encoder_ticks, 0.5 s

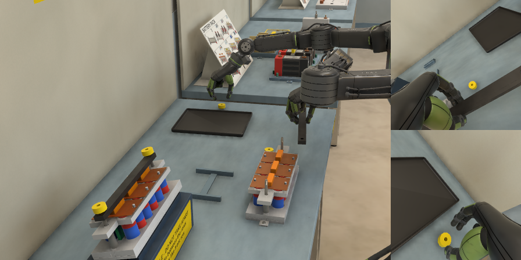R joints 78 44 -84 42 99 -46 -21, 669 -417 54, 1 1 -100, 97 23 1, 38, tips 15 20 124, 24 73 125, 7 73 125, -10 40 66, -22 39 60. L joints 94 20 -94 130 55 -98 108, 377 12 137, 1 0 -100, -100 0 -1, 18, tips 14 -23 124, 23 -56 126, 8 -57 125, -10 -43 56, -22 -41 51. Torso joints 429. Base. Camera 460 1640 822, 14 -90 -40, -99 -14 -4
2937,2550,1096,2530,3173,1521,1807,38,15,20,124,24,73,125,7,73,125,-10,40,66,-22,39,60,3113,2280,974,3525,2672,934,3281,18,14,-23,124,23,-56,126,8,-57,125,-10,-43,56,-22,-41,51,429,0,0,2048

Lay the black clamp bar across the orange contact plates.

2936,2551,1095,2530,3174,1519,1806,38,15,20,124,23,73,125,7,73,125,-10,40,66,-21,39,60,3145,2578,1019,3570,2721,1073,3008,3,18,-50,116,21,-43,120,5,-45,119,-10,-43,56,-22,-41,51,427,0,0,2048
